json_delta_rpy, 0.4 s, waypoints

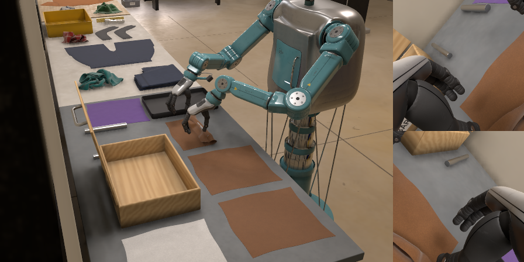R 578 -97 926, 2 0 -100, 98 22 2, 49, tips 15 15 124, 21 79 125, 4 79 125. L 572 98 924, 2 0 -100, -98 20 -2, 47, tips 15 -16 124, 21 -78 126, 4 -78 126. Base. Camera 1080 1492 1736, -30 -82 -48, -94 34 0

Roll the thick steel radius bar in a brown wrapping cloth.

{"right": {"position": {"x": -3.7, "y": 2.2, "z": 13.1}, "grip": 0.55, "thumb": {"thumb_x": -0.5, "thumb_y": -2.5, "thumb_z": 0.0}, "index": {"index_x": 0.0, "index_y": 2.3, "index_z": 0.0}, "middle": {"middle_x": 0.0, "middle_y": 2.7, "middle_z": 0.0}}, "left": {"position": {"x": -2.6, "y": 1.2, "z": 12.4}, "rotation": {"roll": 0.0, "pitch": 0.1, "yaw": 0.0}, "grip": 0.56, "thumb": {"thumb_x": 0.6, "thumb_y": 3.5, "thumb_z": 0.0}, "index": {"index_x": 0.0, "index_y": -4.0, "index_z": 0.0}, "middle": {"middle_x": 0.0, "middle_y": -3.8, "middle_z": 0.0}}}
